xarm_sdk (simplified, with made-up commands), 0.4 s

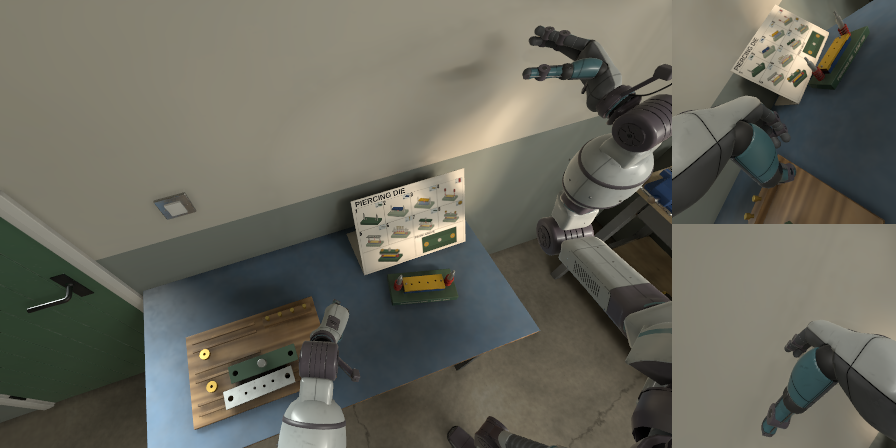R 621 -470 741, 93 36 0, 36 -93 6, 119, tips 21 -14 152, 30 130 154, 6 130 155. L 670 131 130, 27 2 -96, -42 90 -10, 40, tips 21 -28 153, 34 -88 154, 9 -88 155. Base. Camera 418 318 1156, 41 -37 -83, -71 -71 -3
right.set_servo_cartesian([621.5, -469.9, 741.2, 92.8, -86.8, 108.1])
right.set_gripper_position(850)
right.move_thumb(21.4, -13.6, 151.9)
right.move_index(29.9, 129.6, 153.6)
right.move_middle(5.8, 130.3, 154.5)
left.set_servo_cartesian([670.4, 130.6, 129.9, -174.1, 14.3, -153.9])
left.set_gripper_position(286)
left.move_thumb(21.2, -27.9, 153.1)
left.move_index(33.8, -88.4, 154.3)
left.move_middle(9.2, -88.4, 154.6)
base.move(0.0, 0.0, 0.0)

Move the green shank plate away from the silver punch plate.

right.set_servo_cartesian([621.6, -470.0, 741.3, 93.5, -86.8, 107.3])
right.move_thumb(21.2, -13.5, 151.9)
right.move_index(30.0, 129.5, 153.6)
right.move_middle(5.7, 130.2, 154.5)
left.set_servo_cartesian([707.6, 226.3, 118.8, -173.0, 11.4, -155.1])
left.set_gripper_position(287)
left.move_thumb(21.4, -27.8, 153.1)
left.move_index(33.8, -88.4, 154.2)
left.move_middle(9.1, -88.7, 154.5)
base.move(0.0, 0.2, 0.0)
